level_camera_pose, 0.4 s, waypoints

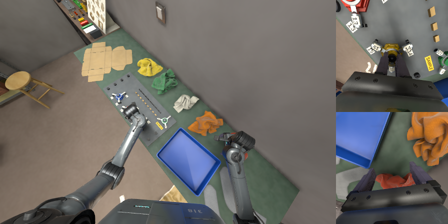R 339 725 62, 0 100 0, 7 0 100, 94. L -211 811 236, 0 100 0, 100 0 2, 23. Base. Camera 869, 0 93 36, 100 0 0
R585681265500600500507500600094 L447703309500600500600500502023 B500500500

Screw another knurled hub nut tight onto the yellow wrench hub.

L447703309500600500565500424000
